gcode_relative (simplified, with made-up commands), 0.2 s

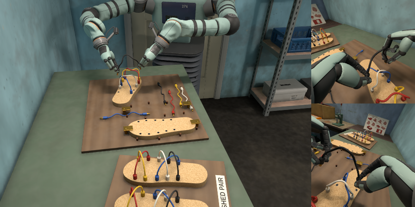R 659 -201 129, -6 48 -87, 98 18 3, 0, tips 13 30 104, 13 48 105, 6 37 54. L 630 -107 146, -17 -61 -77, -99 10 14, 0, tips 13 -31 104, 13 -50 105, 6 -38 52. Base. Camera 1622 145 632, -82 -15 -56, -18 98 0

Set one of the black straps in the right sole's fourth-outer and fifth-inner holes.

T1 G91 G1 X11.8 Y-0.5 Z-20.4 A7.0 B2.4 C2.6 S0.0
T1 M100 (middle) 0.0 1.1 -1.5
T2 G91 G1 X10.5 Y-9.9 Z-30.1 A-7.4 B-2.3 C-0.8 S0.0
